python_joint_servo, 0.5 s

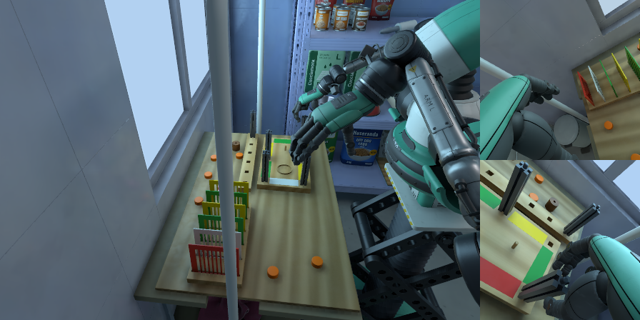R joints 59 128 -76 135 82 -28 19, 318 -442 156, 0 -1 -100, 100 -1 0, 38, tips 15 21 124, 24 73 125, 7 73 125, -10 41 64, -21 38 57. L joints 114 65 -61 134 91 -110 75, 349 200 418, 0 0 -100, -98 -18 0, 96, tips 15 12 123, 21 -106 124, 4 -106 125, -13 -107 122, -28 -104 102. Torso joints 275. Base. Camera 454 707 754, 11 -80 -59, -99 -12 -1
right.servo_j([1.024, 2.228, -1.325, 2.350, 1.431, -0.480, 0.323])
right.gripper.move(0.038)
right.move_thumb(0.015, 0.021, 0.124)
right.move_index(0.024, 0.073, 0.125)
right.move_middle(0.007, 0.073, 0.125)
right.move_ring(-0.010, 0.041, 0.064)
right.move_little(-0.021, 0.038, 0.057)
left.servo_j([1.998, 1.140, -1.072, 2.331, 1.585, -1.919, 1.303])
left.gripper.move(0.096)
left.move_thumb(0.015, 0.012, 0.123)
left.move_index(0.021, -0.106, 0.124)
left.move_middle(0.004, -0.106, 0.125)
left.move_ring(-0.013, -0.107, 0.122)
left.move_little(-0.028, -0.104, 0.102)
torso.move(0.275)
base.move(0.000, 0.000, 0.000)

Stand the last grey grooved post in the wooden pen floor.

right.servo_j([1.377, 2.192, -1.545, 2.348, 1.360, -0.678, 0.272])
right.move_index(0.024, 0.074, 0.125)
right.move_middle(0.007, 0.074, 0.125)
right.move_ring(-0.010, 0.040, 0.066)
right.move_little(-0.021, 0.039, 0.059)
left.servo_j([1.995, 1.141, -1.074, 2.334, 1.582, -1.916, 1.304])
torso.move(0.277)
